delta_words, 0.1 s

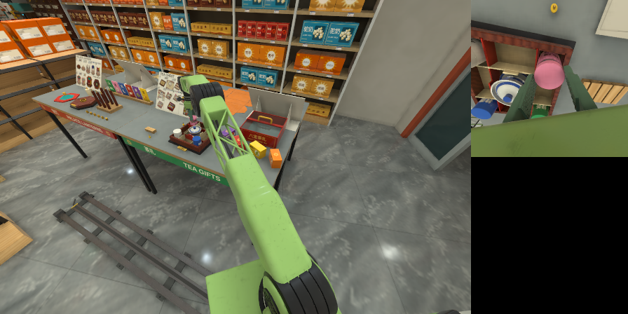R -303 652 1096, 0 100 0, 9 0 100, 51. Base. Head -16 43. Camera 746, 0 69 73, 100 0 0

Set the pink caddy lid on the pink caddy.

R right 1 down 6 near 1 close 6 B500500500
